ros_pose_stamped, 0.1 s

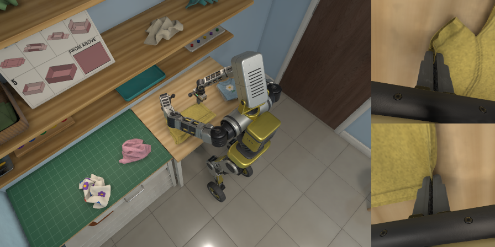R 494 -40 775, 0 9 -100, 100 0 0, 3. L 569 196 775, 0 -9 -100, -100 0 0, 3. Base. Camera -292 702 2303, 40 -31 -86, -64 -77 -3
right_pose: {position: {x: 0.4938, y: -0.0400, z: 0.7752}, orientation: {x: -0.706, y: -0.707, z: -0.032, w: 0.030}}
right_gripper: {position: 0.0029}
left_pose: {position: {x: 0.5692, y: 0.1962, z: 0.7749}, orientation: {x: 0.706, y: -0.707, z: 0.032, w: 0.030}}
left_gripper: {position: 0.0027}
base: {forward: 0.0000, left: 0.0000, turn_left: 0.000}

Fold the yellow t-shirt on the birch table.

right_pose: {position: {x: 0.4902, y: -0.0402, z: 0.7742}, orientation: {x: -0.705, y: -0.708, z: -0.032, w: 0.030}}
right_gripper: {position: 0.0052}
left_pose: {position: {x: 0.5648, y: 0.1966, z: 0.7729}, orientation: {x: 0.707, y: -0.706, z: 0.031, w: 0.031}}
left_gripper: {position: 0.0039}
base: {forward: -0.0003, left: 0.0000, turn_left: 0.000}
